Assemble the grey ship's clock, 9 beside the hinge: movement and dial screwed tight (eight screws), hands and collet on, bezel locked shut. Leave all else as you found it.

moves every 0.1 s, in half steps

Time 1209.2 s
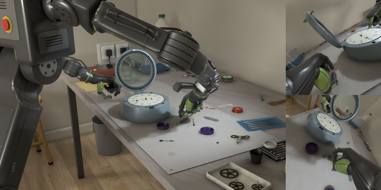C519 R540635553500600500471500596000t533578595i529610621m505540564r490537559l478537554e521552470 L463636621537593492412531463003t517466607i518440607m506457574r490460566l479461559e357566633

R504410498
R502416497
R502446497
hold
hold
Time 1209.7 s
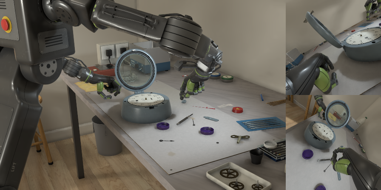C519 R541618552500600500471500596000t533578595i529610621m505540564r490537559l478537554e522543466 L463636621537593492413532463003t517466607i518440607m506457574r490460566l479461559e357566633

R497498501
hold
hold
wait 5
Rt500498502
Rt498485515i496499501m500500501
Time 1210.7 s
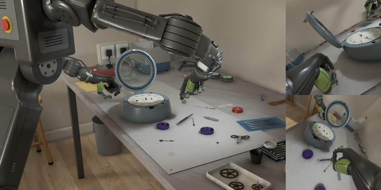C519 R541619552500600500471500596000t533577596i528609621m505540564r490537559l478537554e522543466 L463636621537593492412532463003t517466607i518440607m506457574r490460566l479461559e357566633

Rt493453531i492496503m501501505r500500501l500501501
Rt488431528i489496503m501501506r500502505l501501503
Rt486430512i491495502m501502507r500501505
Rt489459500i495499500m500502505l501501504
Rt493477495i498500500m500502504r500500502
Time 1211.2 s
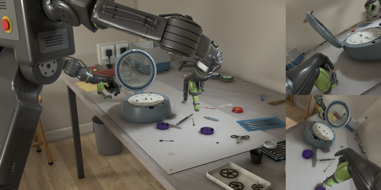C519 R541619552500600500471500596063t517496625i516605624m506542573r490538564l479538559e522543466 L463636621537593492412532463003t517466607i518440607m506457574r490460566l479461559e357566633

Rr500501501
Rr500501501
Rr500501501
R496498502500510500500t500514501i500489502r500501501
R493500503500524500500t500517499r500501501
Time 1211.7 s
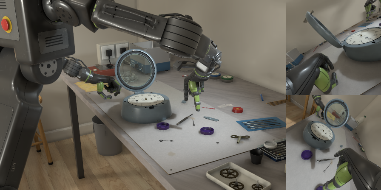C519 R541619553500600500476500597059t515497624i515598626m506543575r490540565l479539560e522543466 L463636621537593492412531463003t517466607i518440607m506457574r490460566l479461559e357566633

R491502503499532502500t500515496i500487500
R489502505499536502500t500511489i500489492
R490502508500536500500t501511485i500489487
R488502507500536500500t501511488i501489484
R488502507500538500500t501512493i501490490
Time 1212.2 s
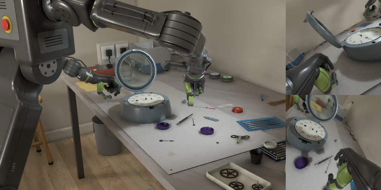C519 R538620554499600500510500600028t516518608i516578610m506543575r490540566l479539560e521541464 L463636621537593492412532463003t517466607i518440607m506457574r490460566l479461559e357566633

R488502507500538500500t501510497i501490495
R490500508502536501500t501511499i501491499
R490500508502536501500t500502500i500499499
R488502507500538500500t500500499i501497498m500500498r500500499l500500499
R491502506500538500500t500498500i501495500m500500499r500500501l501500500
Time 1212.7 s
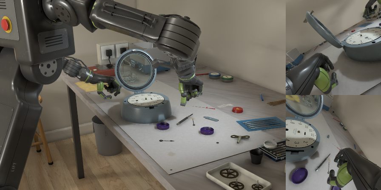C519 R536621556499600501543500590015t517526606i517569606m506543574r490540565l479539559e520543463 L463636621537593492412532463003t517466607i518440607m506457574r490460566l479461559e357566633

R491502506500536500500t500501500i500496501r500500501l501500500
R490502508500536500500t500503500i500496501m500500501l500500501e498524511
R490502508500538500500t500502500i500499500e498524513
R488502507502538501500t501505498i501495498m500500499r500500498l500500499
R488500507502536501500t500502500i500499500m500501500r500500499l500500499
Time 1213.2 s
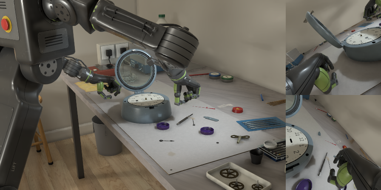C519 R534622558498600502571500570008t518530605i518563607m506543573r490540566l479539559e519550466 L463636621537593492412532463003t517466607i518440607m506457574r490460566l479461559e357566633

R489502505500536500500t500502499i500496499
R491502506500536500500t500500501i500501501m500500501r500500501
R492502504500536500500t500502499i500497499m500500499r500500499
R491504503500536500500t500499501i500501501m500500501r500500501
R492504502500536500500
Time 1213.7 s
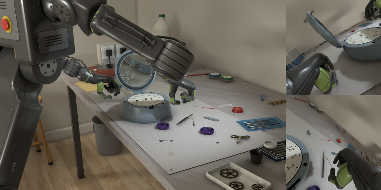C519 R532624559499600504591500542007t517531606i518562607m506543574r490540566l478539559e517559471 L463636621537593492412532463003t517466607i518440607m506457574r490460566l479461559e357566633

R494504501498536499500m500500501r500500501
R494506501498536499500
R494506501500536500500
R497504501500536500500
R498504499500536500500e492526533
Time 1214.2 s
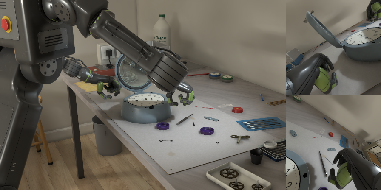C519 R532625560500600504600500509008t517530606i518563608m506543574r490540566l478539559e514569478 L463636621537593492413532463003t517466607i518440607m506457574r490460566l479461559e357566633

R498506499498536499500
R496506499498534499500
R496506499500536500500
R497508501500536500500
R498510499498536499500
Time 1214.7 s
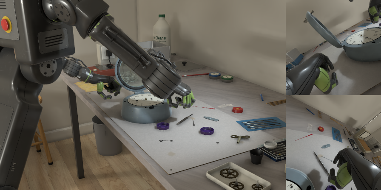C519 R531628560501600504597500475008t517530606i518563608m506543574r490540566l478539559e510576487 L463636621537593492413532463003t517466607i518440607m506457574r490460566l479461559e357566633

R497516498498536499500
R496526499500536500500
R497536501500536500500
R498540499501536498500
R498530499501528498500
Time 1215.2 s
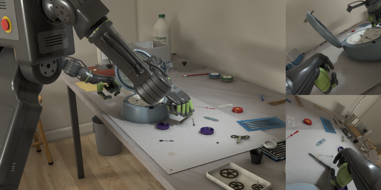C519 R531637560502600503583500444008t517530606i518563608m506543574r490540566l478539559e504584495 L463636621537593492413532463003t517466607i518440607m506457574r490460566l479461559e357566633

Re497504515
hold
R498498499500500500500
hold
hold
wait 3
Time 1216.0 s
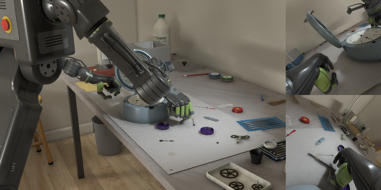C519 R531638560502600503581500441008t517530606i518563608m506543574r490540566l478539559e504584497 L463636621537593492413532463003t517466607i518440607m506457574r490460566l479461559e357566633

R499508497
R499518497
R498520499
R498516499
hold
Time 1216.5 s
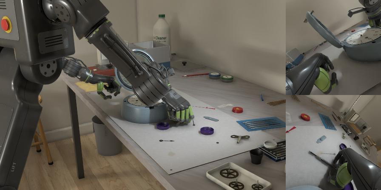C519 R531642560502600503581500441008t517530606i518563608m506543574r490540566l478539559e502585497 L463636621537593492413532463003t517466607i518440607m506457574r490460566l479461559e357566633

hold
R498498499
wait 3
R498500499
R498502499
R498502499
hold
R498502499
R498504499i499501500
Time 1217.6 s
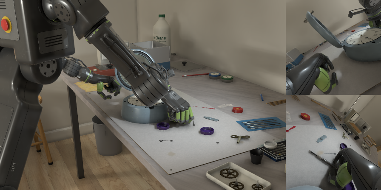C519 R531643560503600503581500441008t517531606i518563607m506543574r490540566l478539559e502585497 L463636621537593492413532463003t517466607i518440607m506457574r490460566l479461559e357566633

R498498499
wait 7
R498500499
Ri500501501
R498502499
hold
hold
R498502499498500499500
R498502499497500498500i499501501
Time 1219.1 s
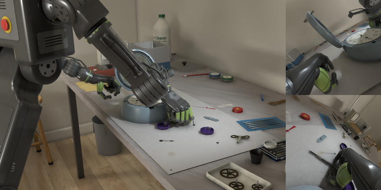C519 R531643560503600503581499441008t517531606i518563607m506544574r490540566l478539559e502586498 L463636621537593492413532463003t517466607i518440607m506457574r490460566l479461559e357566633

hold
hold
R498500499
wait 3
Ri499501501
hold
hold
Rt500505500i500495500
R498502499
hold
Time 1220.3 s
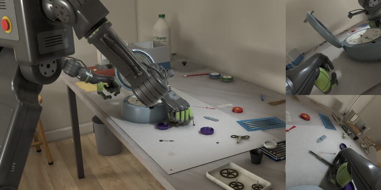C519 R531643560504600502581498441003t517534606i518560608m506543574r490540566l478539559e502586498 L463636621537593492413532463003t517466607i518440607m506457574r490460566l479461559e357566633

Ri500495500
hold
Rt500496500i500496500
Ri500496500
Ri500496500
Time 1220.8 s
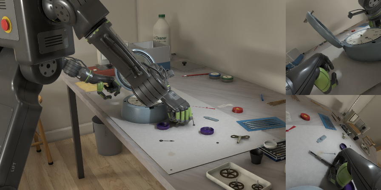C519 R531643560504600502581498441001t517533606i519555607m506543574r490540566l478539559e502586498 L463636621537593492413532463003t517466607i518440607m506457574r490460566l479461559e357566633

Ri500496501
Rt500502500i500499500m500500499r500500499
Rt501506498i501498498m500500497r500500497l500501498
Rt501507498i501497498m500500497l501500497
Ri501496498m500500497r500500497l501501497
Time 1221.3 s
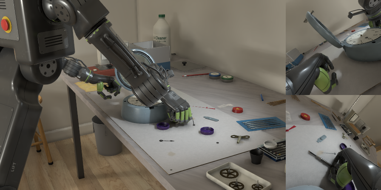C519 R531643560504600502581498441000t518535605i520553607m506543572r490540564l479539557e502586498 L463636621537593492413532463003t517466607i518440607m506457574r490460566l479461559e357566633

Rm500500497r500500497l501501498
Ri500495498m500500497r500500497l501501498
Rm500500497r500500497l500500498
Rm500500497r500500497l500500498
hold
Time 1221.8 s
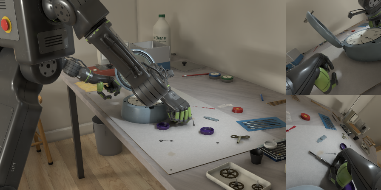C519 R531643560504600502581498441000t518535606i519552607m507544567r490540560l479540554e502586498 L463636621537593492413532463003t517466607i518440607m506457574r490460566l479461559e357566633

Rm500500497r500501498l500501498
hold
hold
Rm500501498r499501499l500501499
hold
hold
Rr500501499
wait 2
R498498499499500502500
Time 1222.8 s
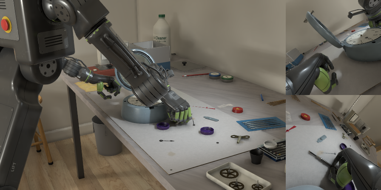C519 R531643560504600502581498441000t518535606i519552607m507545563r490542556l478542551e502586498 L463636621537593492413532463003t517466607i518440607m506457574r490460566l479461559e357566633

R500492500497500505500
R500482500493498507500
R500470500489496509500
R502456501485492512500
R501448503482488512500e528474523
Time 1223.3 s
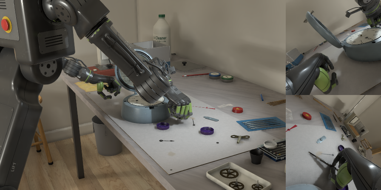C519 R531637560496600493583500444000t518535606i519552608m507545563r490542556l478542551e504584501 L463636621537593492413532463003t517466607i518440607m506457574r490460566l479461559e357566633

R499450504483488511500e560440526
R500456500484490509500t500505498i501494497r500501499e572420526
R502458497484490509500e563420525
R501456498483482508500e547430524
R500454500481474507500e538436523
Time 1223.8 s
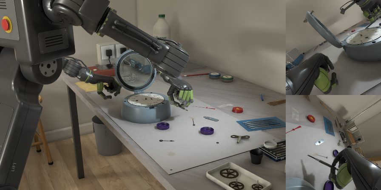C519 R531626560490597477590499456000t518535606i519552608m507545563r490543556l478542551e519566507 L463636621537593492413532463003t517466607i518440607m506457574r490460566l479461559e357566633

R500458500485468504500e531442516
R499464502489466502500e525448509
R500470500489464502500e518460505
R499472502490462501500
R497474501491464499500
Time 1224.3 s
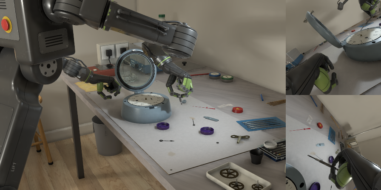C519 R531616559498593463599497487000t518535606i519552608m507545563r490543556l478542551e525553509 L463636621537593492413532463003t517466607i518440607m506457574r490460566l479461559e357566633

R497474501491464499500
R500474500490464501500
R500474500491464499500
R497474501491464499500
R497474501491462499500
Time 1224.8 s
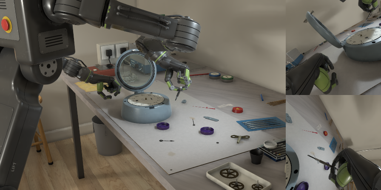C519 R532610560513589456598497522000t518535606i519552608m507545563r490543556l478542551e528549506 L463636621537593492413532463003t517466607i518440607m506457574r490460566l479461559e357566633

R497474501491464499500
R494476501489464498500e507476493
R492478504491464496500
R491480506491464496500
R488482507490464493500
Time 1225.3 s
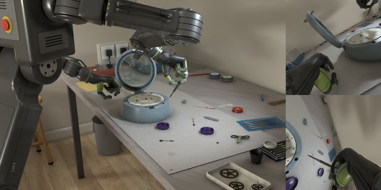C519 R531604561530584456584498554000t518535606i519552608m507545563r490543556l478542551e529543503 L463636621537593492413532463003t517466607i518440607m506457574r490460566l479461559e357566633

R486484507489466491500
R483486511489466491500
R482488512489466491500
R481488511491466489500
R481490511492466487500e503490507
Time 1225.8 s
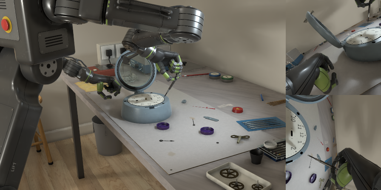C519 R528600564552576461562498578000t518535606i519552608m507545563r490543556l478542551e530542503 L463636621537593492413532463003t517466607i518440607m506457574r490460566l479461559e357566633

R481490511492464487500
R482488509492466487500
R482488509493466486500
R479490510494466484500
R479490510496466485500
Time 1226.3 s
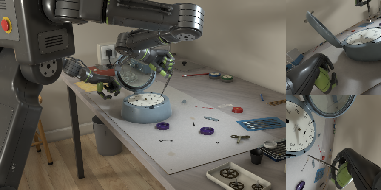C519 R524597568572565476533498594000t518535606i519552608m507545563r490543556l478542551e530540503 L463636621537593492413532463003t517466607i518440607m506457574r490460566l479461559e357566634

R481490511497466486500
R482490509498466484500
R482490509498466484500
R482490509498466484500
R482490509498466484500
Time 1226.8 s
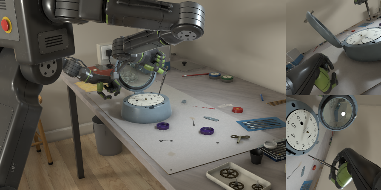C519 R520595572585553500501498600000t518535606i519552608m507545563r490543556l478542551e530539500 L463636621537593492413532463003t517466607i518440607m506457574r490460566l479461559e357566634

R484494506499466483500
R488498504503466481500
R491504503506468480500e496510463
R493508500507470478500e493516460
R497510498508472477500e493516457
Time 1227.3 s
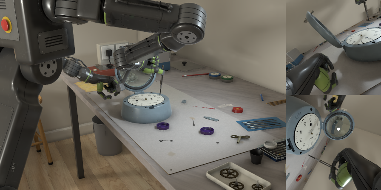C519 R517594574589536528470498595000t518535606i519552608m507545563r490543556l478542551e530540492 L463636621537593492413532463003t517466607i518440607m506457574r490460566l479461559e357566633

R498512496509472475500e491516460
R498512496509472475500e491514460
R498510496510474478500
R498506499507482486500
hold
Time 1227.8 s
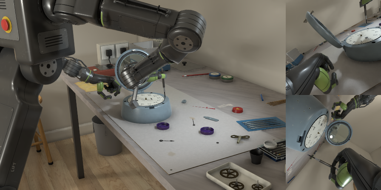C519 R517597575585515550449500586000t518535606i519552608m507545563r490543556l478542551e528543483 L463636621537593492412532463003t517466607i518440607m506457574r490460566l479461559e357566633

hold
hold
hold
hold
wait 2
R497506501497500508500
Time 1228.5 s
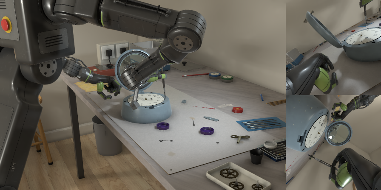C519 R517597575585515551449499586000t518535606i519552608m507545563r490543556l478542551e528543483 L463636621537593492413532463003t517466607i518440607m506457574r490460566l479461559e357566633

R495514504493500514500
R496514502494500513500
R497510501
R498506499
hold
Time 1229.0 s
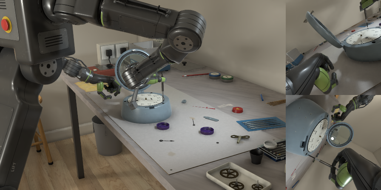C519 R516601575583523550449498586000t518535606i519552608m507545563r490543556l478542551e528543484 L463636621537593492413532463003t517466607i518440607m506457574r490460566l479461559e357566633

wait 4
R498500499
R498506499
R497508498
R498508499
R498508499
